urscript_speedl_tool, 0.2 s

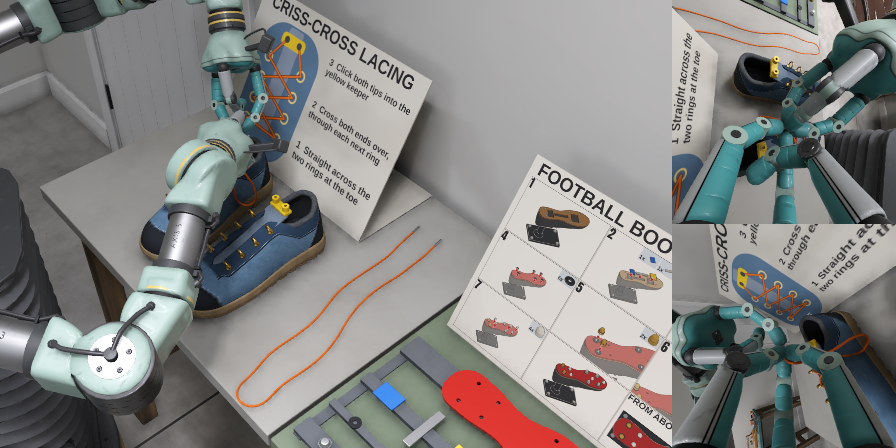R -160 812 1043, 8 42 91, -38 85 -36, 0, tips 0 -6 145, 7 4 146, -7 4 146. L -158 810 1064, 11 74 -66, -23 -63 -74, 16, tips 0 -28 102, 9 -4 145, -9 -3 145. Base. Camera 1000, 0 70 72, 100 0 0

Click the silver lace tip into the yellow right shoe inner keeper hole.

speedl(in_tool([0.000, 0.000, 0.000, 0.00, 0.00, 0.00]), a=5) # right
rq_move(250) # right
set_thumb([0.000, 0.000, 0.000]) # right
set_index([0.000, 0.000, 0.000]) # right
set_middle([0.000, 0.000, 0.000]) # right
speedl(in_tool([0.000, 0.000, 0.000, 0.00, 0.00, 0.00]), a=5) # left
rq_move(210) # left
set_thumb([0.000, 0.000, -0.005]) # left
set_index([0.005, -0.002, 0.003]) # left
set_middle([-0.013, -0.008, 0.001]) # left
set_base([0.000, 0.000, 0.00])
